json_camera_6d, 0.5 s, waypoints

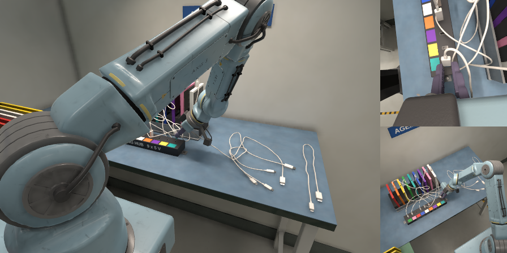R -44 29 816, -62 55 56, 38 -42 83, 14. Camera 1271, 0 -89 -45
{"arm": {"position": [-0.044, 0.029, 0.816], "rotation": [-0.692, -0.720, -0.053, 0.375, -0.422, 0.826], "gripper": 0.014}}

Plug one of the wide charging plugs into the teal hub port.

{"arm": {"position": [-0.047, 0.036, 0.820], "rotation": [-0.692, -0.721, -0.050, 0.377, -0.419, 0.826], "gripper": 0.000}}
